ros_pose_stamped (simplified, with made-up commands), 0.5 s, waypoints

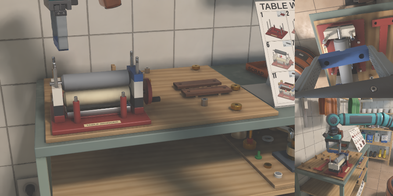R 778 478 969, 0 0 -100, 100 -1 0, 83. Camera -106 592 1149, 88 -32 -35, -35 -94 -1
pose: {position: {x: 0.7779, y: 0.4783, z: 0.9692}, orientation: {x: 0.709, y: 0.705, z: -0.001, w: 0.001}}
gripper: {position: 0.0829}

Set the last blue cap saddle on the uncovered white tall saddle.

pose: {position: {x: 0.7704, y: 0.4982, z: 0.9492}, orientation: {x: 0.742, y: 0.670, z: -0.001, w: 0.001}}
gripper: {position: 0.0771}
